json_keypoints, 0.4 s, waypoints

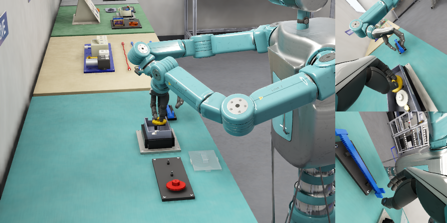R 490 -211 67, 0 47 -88, -100 0 0, 34, tips 15 22 125, 21 71 126, 4 72 125. L 548 -31 91, 0 -4 -100, -19 98 -4, 5, tips 15 -35 124, 21 -55 126, 4 -55 126. Base. Camera 740 1701 738, -12 -93 -34, -99 13 -1
{"right": {"points": [489.3, -268.0, 172.4, 516.7, -211.5, 66.6, 462.3, -211.4, 66.5], "thumb": [15.1, 22.2, 124.6], "index": [21.1, 71.2, 125.6], "middle": [4.2, 71.9, 125.3]}, "left": {"points": [548.1, -26.2, 211.0, 545.9, -18.8, 90.7, 550.7, -42.9, 91.6], "thumb": [15.1, -35.5, 124.1], "index": [20.9, -54.8, 125.6], "middle": [3.6, -55.3, 125.6]}, "base": [0.0, 0.0, 0.000]}

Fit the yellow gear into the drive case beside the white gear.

{"right": {"points": [489.4, -268.0, 172.3, 516.6, -211.4, 66.5, 462.4, -211.4, 66.5], "thumb": [14.7, 22.0, 124.3], "index": [21.1, 71.4, 125.7], "middle": [4.2, 71.8, 125.4]}, "left": {"points": [544.3, -27.8, 206.5, 545.8, -21.1, 86.2, 550.5, -40.6, 86.9], "thumb": [15.9, -43.0, 122.2], "index": [20.2, -49.7, 124.2], "middle": [3.9, -51.5, 124.2]}}
